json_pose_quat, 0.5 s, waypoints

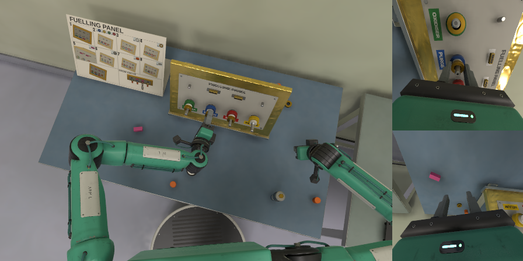R 447 -442 149, 33 -1 -95, 0 100 -1, 43. L 601 -84 182, 90 -32 -30, 21 -29 93, 31. Base. Camera 239 -5 1324, 26 -2 -97, -8 -100 0
{"right": {"position": [0.447, -0.442, 0.149], "rotation": [0.165, -0.002, 0.986, -0.004], "gripper": 0.043}, "left": {"position": [0.601, -0.084, 0.182], "rotation": [0.444, 0.704, 0.395, 0.389], "gripper": 0.031}, "base": [0.000, 0.000, 0.000]}

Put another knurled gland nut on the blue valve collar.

{"right": {"position": [0.447, -0.443, 0.149], "rotation": [0.165, -0.002, 0.986, -0.003]}, "left": {"position": [0.601, -0.086, 0.182], "rotation": [0.203, 0.807, 0.006, 0.554], "gripper": 0.000}}
